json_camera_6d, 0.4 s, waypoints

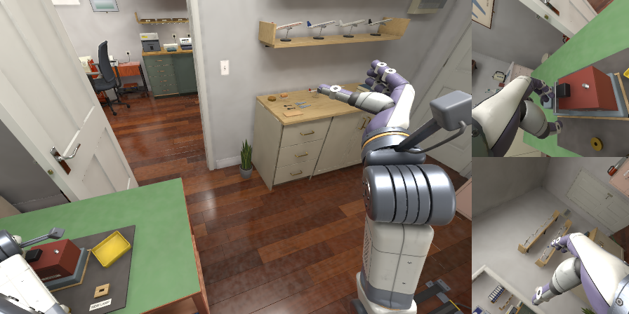R 210 -142 352, -42 -70 58, 90 -40 17, 96, tips 15 -12 123, 21 106 124, 4 106 125, -13 107 122, -28 104 102. L -624 311 553, -28 85 44, 70 50 -51, 48, tips 15 -15 124, 24 -78 125, 6 -78 125, -10 -40 66, -21 -39 59. Base. Camera 778, 0 -77 -63
{"right": {"position": [0.210, -0.142, 0.352], "rotation": [-0.111, -0.593, -0.797, 0.901, -0.399, 0.171], "gripper": 0.096, "thumb": [0.015, -0.012, 0.123], "index": [0.021, 0.106, 0.124], "middle": [0.004, 0.106, 0.125], "ring": [-0.013, 0.107, 0.122], "little": [-0.028, 0.104, 0.102]}, "left": {"position": [-0.624, 0.311, 0.553], "rotation": [0.658, -0.167, 0.734, 0.699, 0.498, -0.513], "gripper": 0.048, "thumb": [0.015, -0.015, 0.124], "index": [0.024, -0.078, 0.125], "middle": [0.006, -0.078, 0.125], "ring": [-0.010, -0.040, 0.066], "little": [-0.021, -0.039, 0.059]}, "base": [0.000, 0.000, 0.000]}

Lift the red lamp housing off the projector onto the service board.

{"right": {"position": [0.210, -0.143, 0.352], "rotation": [-0.111, -0.594, -0.797, 0.901, -0.399, 0.171], "gripper": 0.096, "thumb": [0.015, -0.012, 0.123], "index": [0.021, 0.106, 0.124], "middle": [0.004, 0.106, 0.125], "ring": [-0.013, 0.107, 0.122], "little": [-0.028, 0.104, 0.102]}, "left": {"position": [-0.633, 0.275, 0.571], "rotation": [0.843, 0.141, 0.520, 0.342, 0.605, -0.719], "gripper": 0.048, "thumb": [0.015, -0.015, 0.124], "index": [0.024, -0.078, 0.125], "middle": [0.006, -0.078, 0.125], "ring": [-0.010, -0.040, 0.066], "little": [-0.022, -0.039, 0.059]}, "base": [0.000, 0.000, 0.000]}
